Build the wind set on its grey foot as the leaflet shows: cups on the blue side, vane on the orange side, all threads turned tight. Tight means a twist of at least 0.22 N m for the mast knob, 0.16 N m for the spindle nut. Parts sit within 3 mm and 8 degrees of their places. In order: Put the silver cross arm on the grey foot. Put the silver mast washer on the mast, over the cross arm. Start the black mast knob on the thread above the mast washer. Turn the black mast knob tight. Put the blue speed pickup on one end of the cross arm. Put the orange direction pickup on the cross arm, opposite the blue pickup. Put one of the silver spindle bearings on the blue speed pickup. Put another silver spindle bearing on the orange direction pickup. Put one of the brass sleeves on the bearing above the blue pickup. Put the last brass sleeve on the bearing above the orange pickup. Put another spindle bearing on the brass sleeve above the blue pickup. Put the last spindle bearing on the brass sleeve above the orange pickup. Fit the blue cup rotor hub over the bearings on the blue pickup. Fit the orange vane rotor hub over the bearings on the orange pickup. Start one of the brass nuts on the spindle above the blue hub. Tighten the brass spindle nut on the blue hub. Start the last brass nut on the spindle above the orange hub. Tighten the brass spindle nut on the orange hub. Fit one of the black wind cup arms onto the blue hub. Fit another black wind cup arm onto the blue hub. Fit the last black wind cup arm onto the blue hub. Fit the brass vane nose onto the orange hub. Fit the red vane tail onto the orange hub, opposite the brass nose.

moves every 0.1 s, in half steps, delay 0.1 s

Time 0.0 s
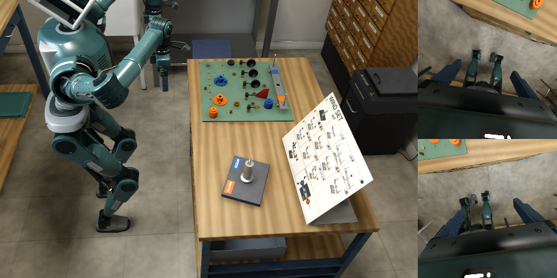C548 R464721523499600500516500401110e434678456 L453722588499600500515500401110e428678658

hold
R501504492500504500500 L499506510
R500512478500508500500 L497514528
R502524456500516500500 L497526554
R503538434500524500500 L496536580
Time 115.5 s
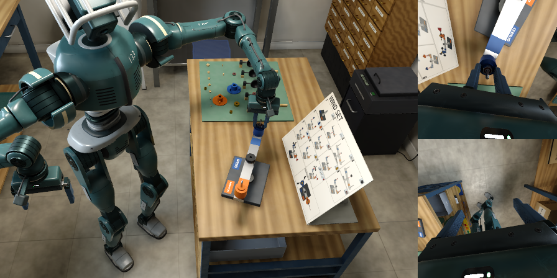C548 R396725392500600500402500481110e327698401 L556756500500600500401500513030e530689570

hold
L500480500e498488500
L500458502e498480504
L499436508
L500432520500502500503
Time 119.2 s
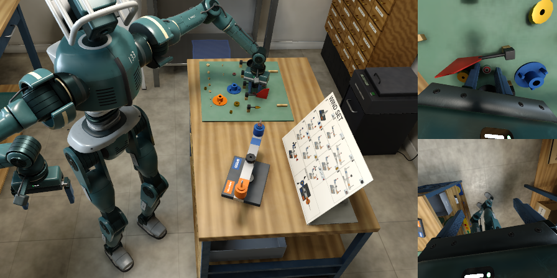C548 R396725392500600500402500481110e327699401 L564796593500600500407500538033e507693601

hold
hold
L500502502500500500467
hold
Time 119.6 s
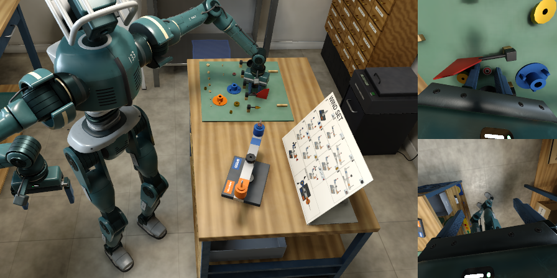C548 R396725392500600500402500481110e327699401 L564796593500600500407500538030e507693601

L502502500
hold
hold
hold
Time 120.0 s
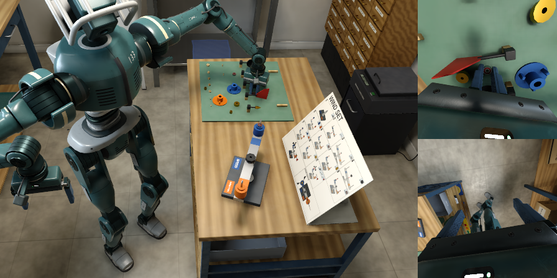C548 R396725392500600500402500481110e327699401 L564796593500600500407500538017e507693601

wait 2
L500482498
L500460498
L500434500
L498418496
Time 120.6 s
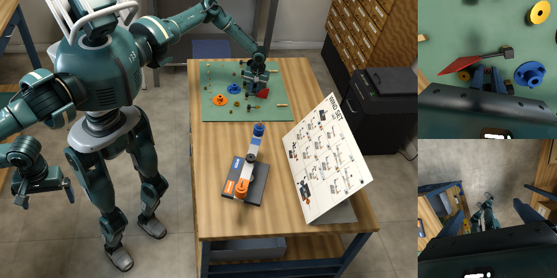C548 R396725392500600500402500481110e327699401 L564791593500600500407500538017e502692605

L494414475
L491420451500502502500
L487434424
L483450406
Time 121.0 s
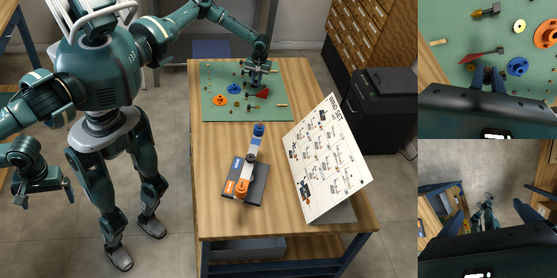C548 R396725392500600500402500481110e327699401 L563773586500600500408500538017e496690608

L482460398
L480462398500502500500
L480460398
L480460398
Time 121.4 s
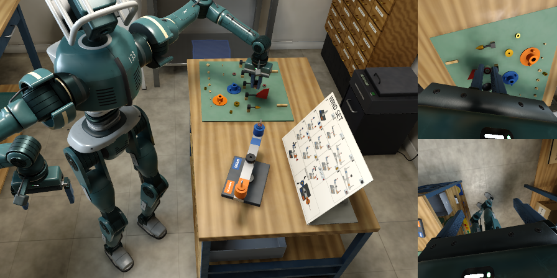C548 R396725392500600500402500481110e327699401 L559765565500600500408500539017e500690606

L482460396498502502500
L482462396
L482462398
L480460398
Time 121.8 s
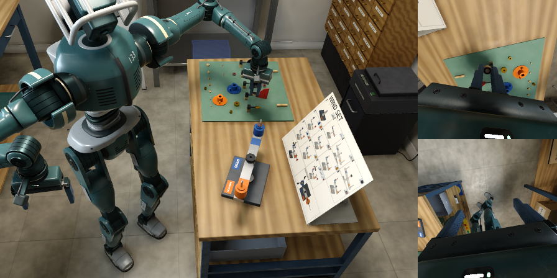C548 R396725392500600500402500481110e327699401 L555756544500600500408500540017e508690600

L480460398500502500500
L482460398
L482462398e553492437
Re496496502 L480466398498502502500e551486431
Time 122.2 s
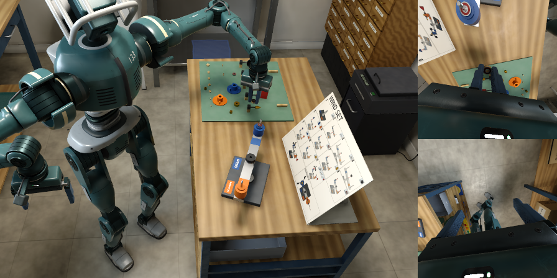C548 R396725392500600500402500481110e327698401 L551748522500600501409500541017e519690588

L480472396
L481476394
L481484392500502500500
L479492391
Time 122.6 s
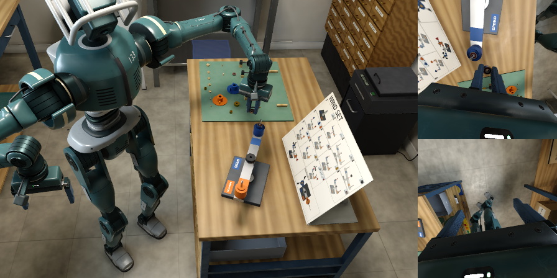C548 R396725392500600500402500481110e327698401 L547742500500600500409500542017e529687571

L479496391
L479498391
L481498392498502500500e518492399
Re502506498 L481498392e512490397
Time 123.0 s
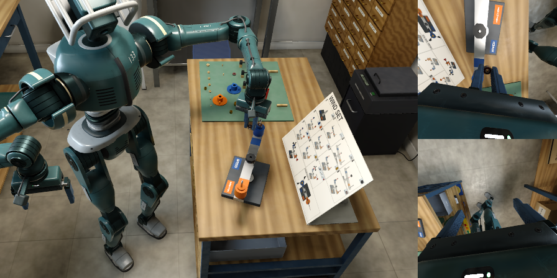C548 R396725392500600500402500481110e327697401 L542741478500600501409499542017e535686549

L481498390498502500500e502492396
L479500391e495498391
L479496391
L479500393
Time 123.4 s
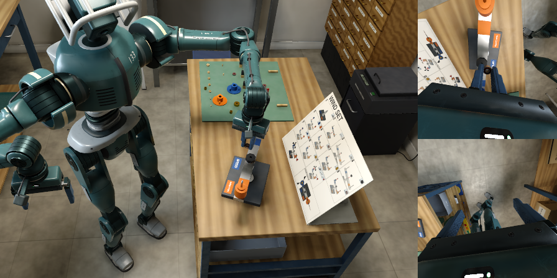C548 R396725391500600500402500481110e328699400 L538741455500600500410499544017e534685527

L481500394500502500500
L482502396
L486506418
L489510445
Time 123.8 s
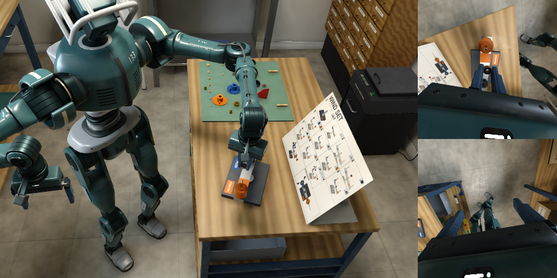C548 R396725391500600500402500481110e328699400 L534741433499600501410499544017e527686506

L497508474
hold
hold
hold
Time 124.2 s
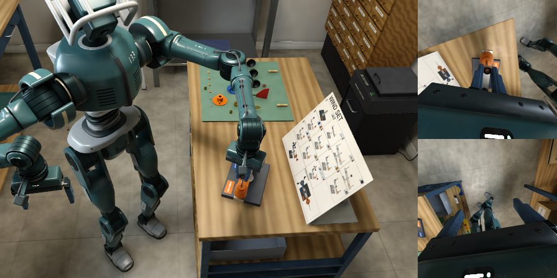C548 R396725392500600500402500481110e328699400 L533742428500600500410500544017e525687502

hold
L502504502
L503510506
L503514506
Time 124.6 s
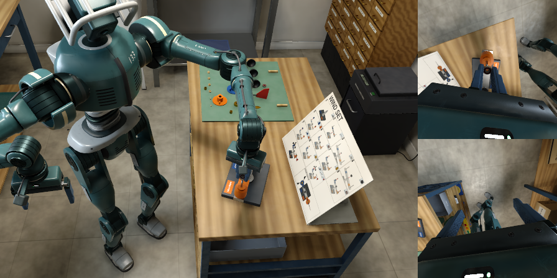C548 R396725392500600500402500481110e327699400 L534743428500600500410500544017e526687503

L503512506
L502510504
L502510502
L500510500e500498502
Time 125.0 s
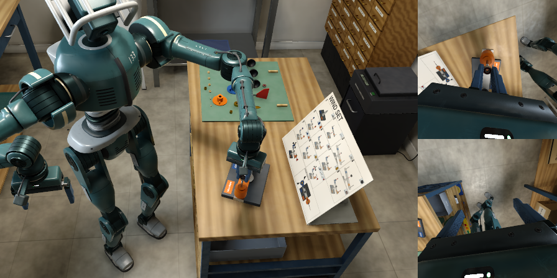C548 R396725392500600500402500481110e327699400 L534746429500600500410500544017e526689504

L500512500
L500510498
L500510500
hold
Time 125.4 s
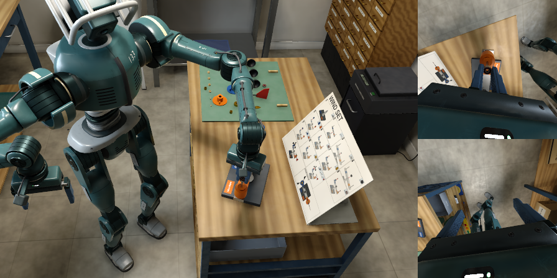C548 R396725392500600500402500481110e327699401 L534747429500600500410500544017e526689504

hold
L500506498
hold
L500504498
L502502500
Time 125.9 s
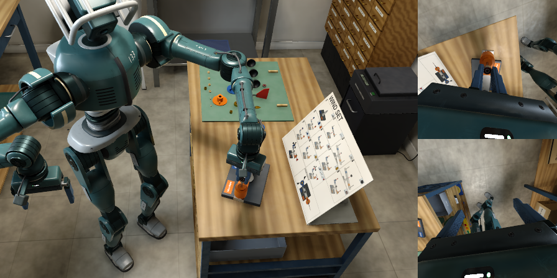C548 R396725392500600500402500481110e327699401 L534748429500600500410500544017e526689503

L502498502
L502498504
hold
L500500504
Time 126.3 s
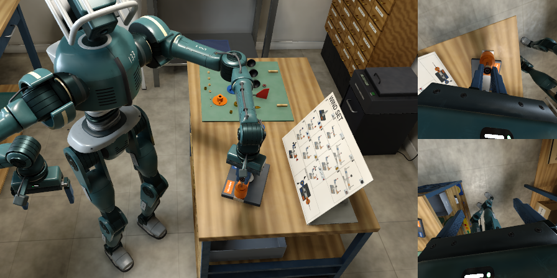C548 R396725391500600500402500481110e327699401 L534748429500600500410500544017e526689504

L498500504
L498500502
L498500500
hold
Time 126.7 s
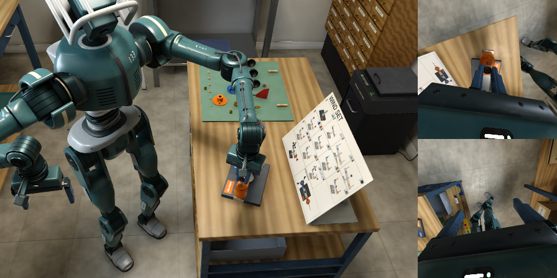C548 R396725392500600500402500481110e327699401 L534748429500600500410500544017e526689504

L500502500
hold
hold
hold
L500512500
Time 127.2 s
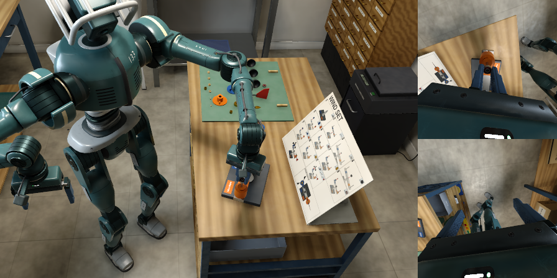C548 R396725392500600500402500481110e327699401 L534748429500600500410500544017e526689504

L500522500
L502530500
L502538500
L502544502
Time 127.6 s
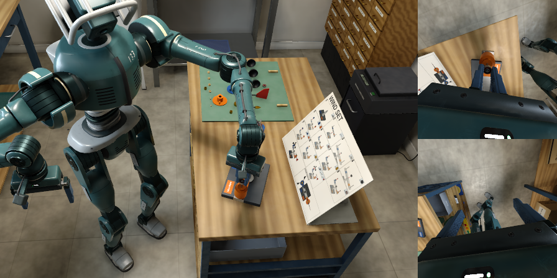C548 R395725392500600500402500481110e327699401 L534753429500600500410500544017e526692503

L500522500
hold
L500500500498500500513
hold
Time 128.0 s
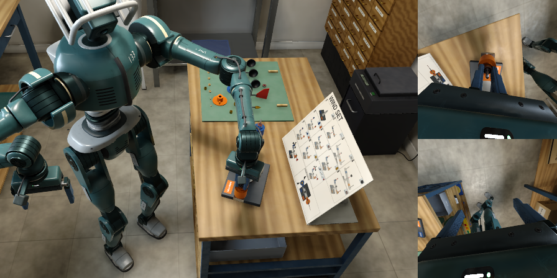C548 R396725392500600500402500481110e327699401 L534756429500600500410500544020e526693503

L500500500500500500500
L500500500
hold
hold
L500480500
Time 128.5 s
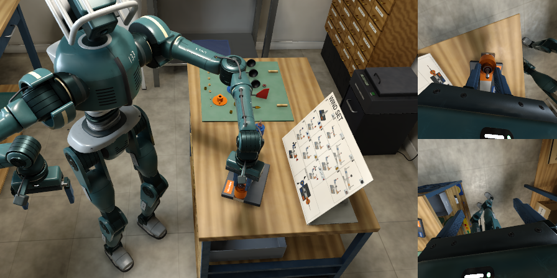C548 R396725392500600500402500481110e327699401 L534756429500600500410500544030e526693503

L500458502
Re500500500 L501436508e507464511
L502432522500498500500e512458523
L507454555500492500500
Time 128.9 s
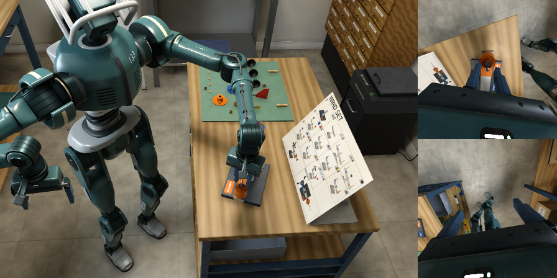C548 R396725392500600500402500481110e327699401 L534746430500600500410500544030e527687506

L511484588500488500500
L513508606500486500500
L509518609500486500497
L507524611502486502500
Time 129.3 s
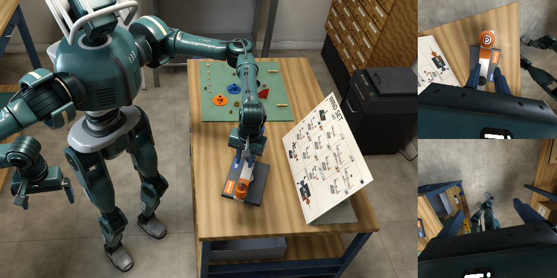C548 R396725392500600500402500481110e327699401 L536744448501600500407501536030e534687527

L507524611502486502500
L505524611502484500500e503506611
L503524611500484500500e493502610
L499524610500486500500
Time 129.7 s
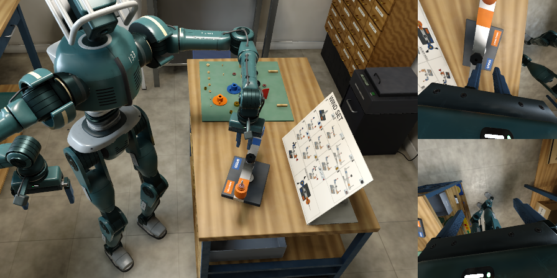C548 R396725392500600500402500481110e327698401 L537748471500600500403500526027e535688549

L497526610502486502500
L497524610502486502500
L495524610502484500500
L491526610500484500500
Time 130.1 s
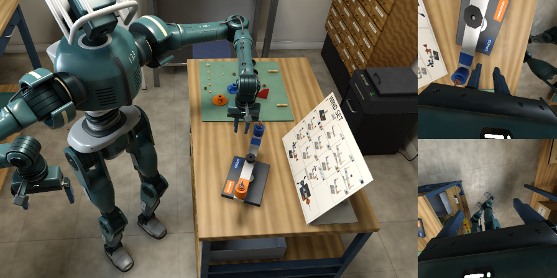C548 R396725392500600500402500481110e327699401 L537753494500600500401500516027e529690572

L489528607500486500500
L485532607502486500500
L481532607502486500500
L477534604500486500500
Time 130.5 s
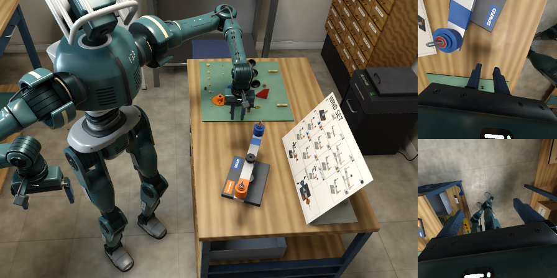C548 R396725392500600500402500481110e327699401 L534759517500600500400500505027e516691592

L475534604500486500500
L474534604502486500500e417490570
L474532604502486500500e411490563
L472532604500486500500e408488553
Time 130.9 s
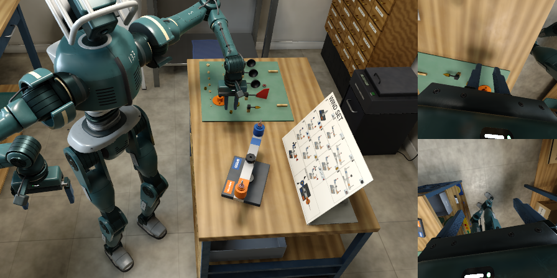C548 R396725392500600500402500481110e328699400 L528766539500600500400500495027e499689607

L472532604500486500500e405484549
L470532603502486500500
L466534603502486500500
L462532601500488500500e413476521
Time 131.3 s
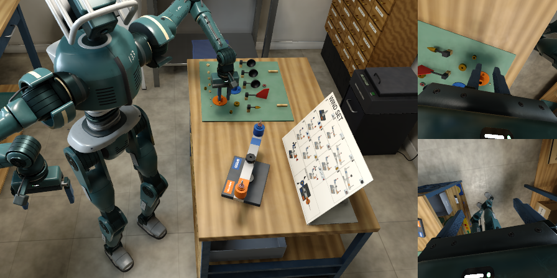C548 R396725392500600500402500481110e327699401 L522773560500600500401500485027e479685615

L458532600500488500500e418480514
L458532600500488500500e421482510
L456532600502488500500e429484505
L456530598502488500500e444478500
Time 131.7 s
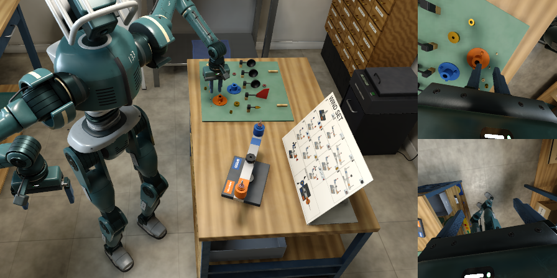C548 R396725392500600500402500481110e327699401 L514780581500600500403500476027e462681618

L459530592500490500500e472462495
L466524575500492500500e495458493
L477516552500494500500e509468493
L489508525e506484497
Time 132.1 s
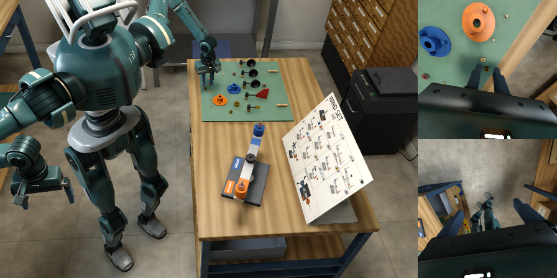C548 R396725392500600500402500481110e327699401 L506785598500600500405500469027e459673617

Le506494499
L500500500
hold
L500502500
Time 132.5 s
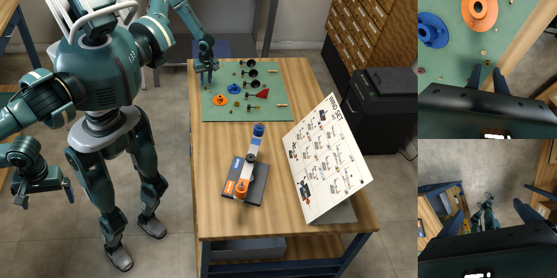C548 R396725392500600500402500481110e327699401 L505786600500600500405500468027e460673616

L500512500
L500522498
L500534498
L500540498
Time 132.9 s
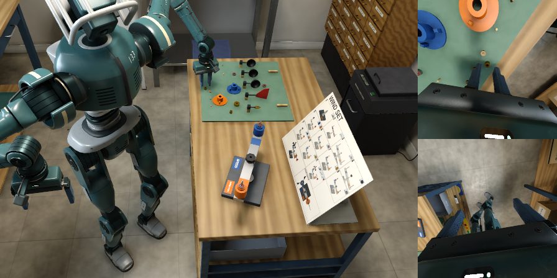C548 R396725392500600500402500481110e327699401 L505790600500600500405500468027e463675617

L500532500
L500520500e510518501
L500510500e500510502
hold
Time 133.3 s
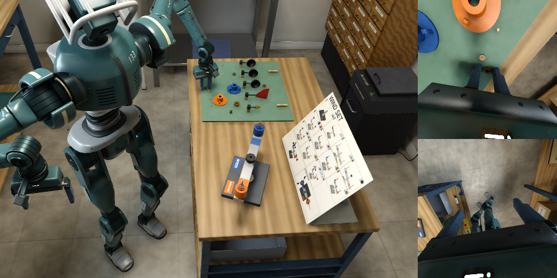C548 R396725392500600500402500481110e327699401 L505795600500600500405500468027e465678617

hold
hold
L500500500500500500473
hold
hold
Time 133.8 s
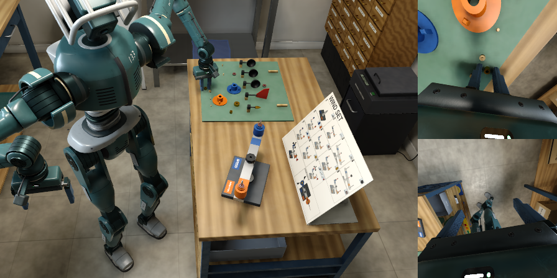C548 R396725392500600500402500481110e327699401 L505795600500600500405500468015e465678617

hold
hold
hold
hold
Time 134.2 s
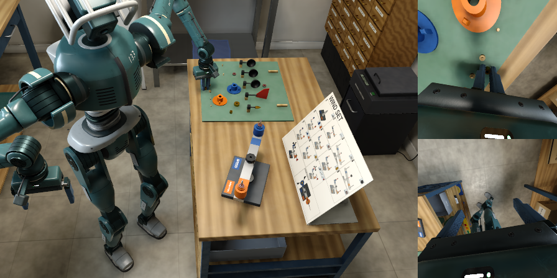C548 R396725392500600500402500481110e327699401 L505795600500600500405500468011e465678617

hold
L500480500
L503458494
L515444469
L530442439e502486496
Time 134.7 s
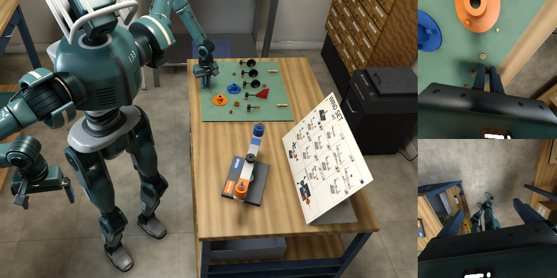C548 R396725392500600500402500481110e327699401 L505790599500600500405500468011e463674617

L542446418e518500498
L547452408e536510498
L548454404500498500500e549516497
L548454406e553522495
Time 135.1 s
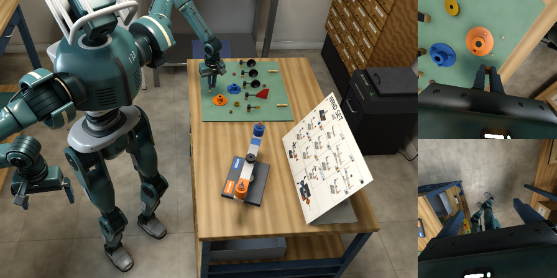C548 R396725392500600500402500481110e327699401 L514779582500600500405500468011e469675616

L548454406e559528492
L548454406
L548452406498500500500
L548454406
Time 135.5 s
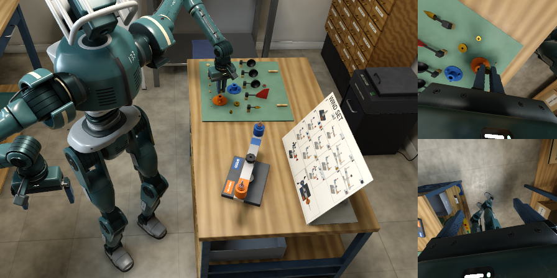C548 R396725392500600500402500481110e327699401 L524769563500600501405500468011e483681614

L548454404
L548454406
L548454406500498500500
L548454406
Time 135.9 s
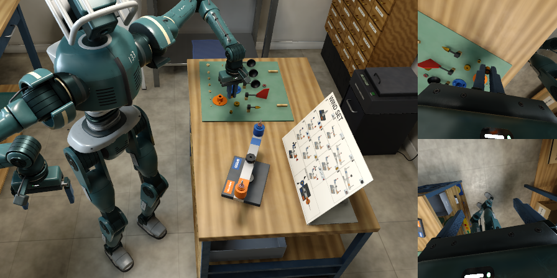C548 R396725392500600500402500481110e327699401 L534759543500600500405500468011e501686605

L548452406
L548454406498500500500
L548454406
L548454406e568508418
